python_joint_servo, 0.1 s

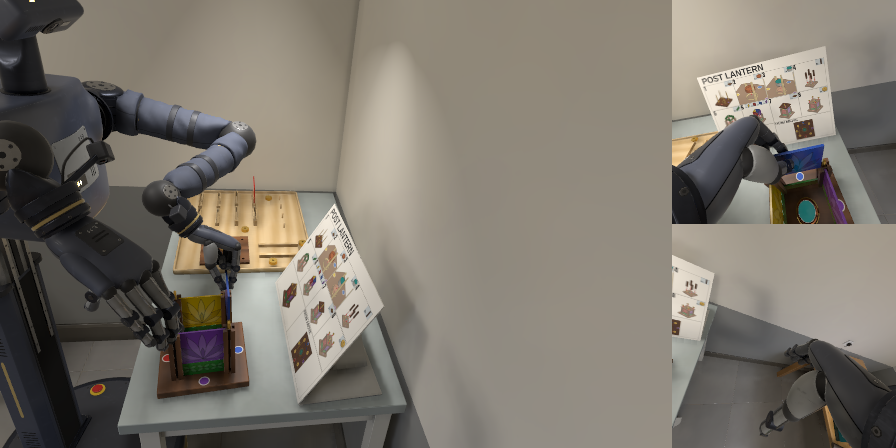R joints 94 95 -62 126 82 -89 45, 400 -420 417, 0 0 -100, 97 -26 0, 96, tips 15 -12 123, 21 106 124, 4 106 125, -13 107 122, -28 104 102. L joints 81 7 -99 117 35 -99 142, 440 -87 211, 19 -36 -91, -90 -43 -1, 0, tips 15 -39 124, 16 -53 126, 7 -45 63, -10 -42 57, -22 -41 51. Torso joints 766. Base. Camera 614 -836 817, 5 87 -50, 99 1 11
right.servo_j([1.633, 1.660, -1.083, 2.208, 1.431, -1.561, 0.779])
right.gripper.move(0.096)
right.move_thumb(0.015, -0.012, 0.123)
right.move_index(0.021, 0.106, 0.124)
right.move_middle(0.004, 0.106, 0.125)
right.move_ring(-0.013, 0.107, 0.122)
right.move_little(-0.028, 0.104, 0.102)
left.servo_j([1.408, 0.127, -1.721, 2.042, 0.617, -1.732, 2.486])
left.gripper.move(0.000)
left.move_thumb(0.015, -0.039, 0.124)
left.move_index(0.016, -0.053, 0.126)
left.move_middle(0.007, -0.045, 0.063)
left.move_ring(-0.010, -0.042, 0.057)
left.move_little(-0.022, -0.041, 0.051)
torso.move(0.766)
base.move(0.000, 0.000, 0.000)

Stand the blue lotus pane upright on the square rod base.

left.servo_j([1.395, 0.145, -1.735, 2.060, 0.581, -1.717, 2.505])
left.move_thumb(0.016, -0.047, 0.122)
left.move_index(0.018, -0.044, 0.122)
left.move_ring(-0.011, -0.042, 0.056)
left.move_little(-0.021, -0.041, 0.052)
